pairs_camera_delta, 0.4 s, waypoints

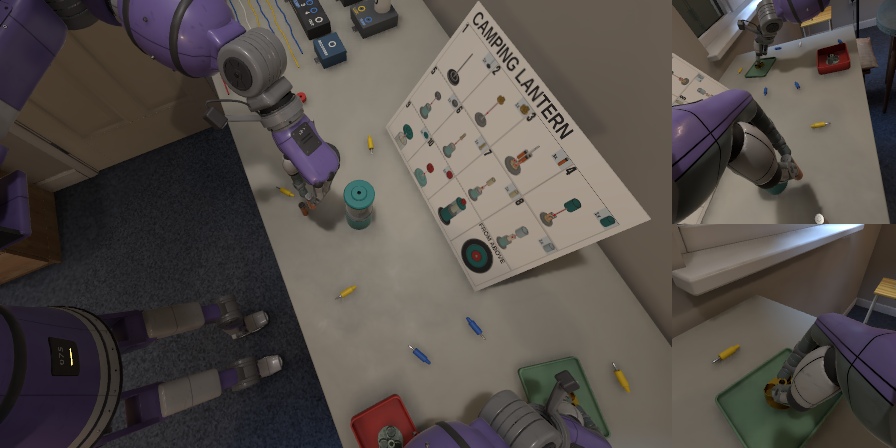R 393 303 546, 46 -8 89, 67 68 -29, 0, tips 15 37 124, 16 59 125, 6 44 71, -10 40 63. L -47 -50 568, -5 47 88, -78 -57 26, 2, tips 15 -35 124, 16 -59 125, 7 -45 62, -11 -43 56. Base. Camera 681, -8 -32 -94

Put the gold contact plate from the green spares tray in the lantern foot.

R: position x=-58 y=-49 z=-16 rotation rx=-1.0 ry=-4.1 rz=-11.8 thumb thumb_x=+1 thumb_y=+12 thumb_z=-4 index index_x=+2 index_y=-11 index_z=-4 middle middle_x=+0 middle_y=+0 middle_z=-4 ring ring_x=+0 ring_y=+0 ring_z=-4 | L: position x=+0 y=+0 z=+0 grip=-2 thumb thumb_x=+1 thumb_y=-14 thumb_z=-4 index index_x=+2 index_y=+13 index_z=-4 ring ring_x=+0 ring_y=+0 ring_z=+0 | base forward=+0 left=+0 turn_left=+0.0
